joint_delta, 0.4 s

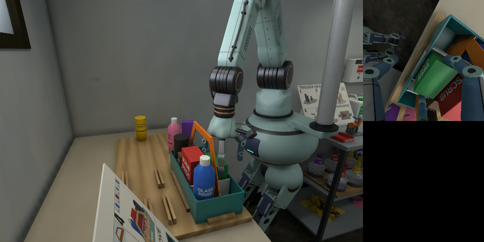R joints -32 24 122 -6 29 38, 335 220 124, 0 0 -100, 100 -1 0, 103, tips 0 -66 147, 50 24 148, -50 25 147. Torso joints 303. Base. Camera 616 726 455, -27 -90 -33, -96 29 0

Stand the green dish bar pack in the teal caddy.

R500521504492472508486i482496500m517496499 B500500500
